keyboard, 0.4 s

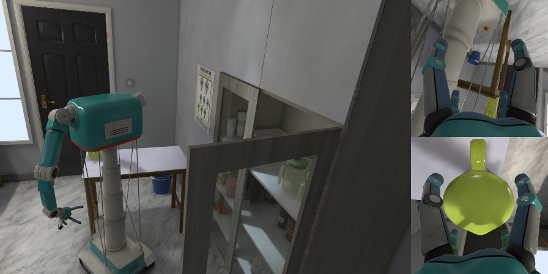R -916 928 2119, 1 100 1, -93 0 36, 126, tips 0 -78 120, 77 0 120, 0 78 120, -77 0 120. L -795 1227 1413, 25 69 68, -60 66 -45, 126, tips 0 73 123, 73 0 123, 0 -73 123, -73 0 123. Base. Camera 1911, 3 38 92, 100 -8 0

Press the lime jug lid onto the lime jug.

R> r23
